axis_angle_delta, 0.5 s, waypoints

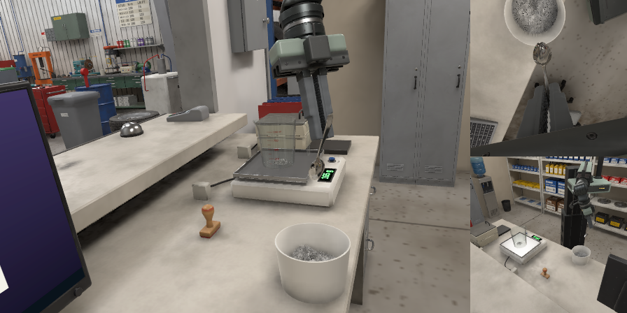R 629 -138 306, 5 34 -94, -99 15 1, 6. Camera 939 319 450, -32 -90 -30, -93 36 -9

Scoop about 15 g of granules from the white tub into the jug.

position: 0.0 0.0 -3.9; rotation: -0.98 0.17 0.10 0.2; gripper: 0.0
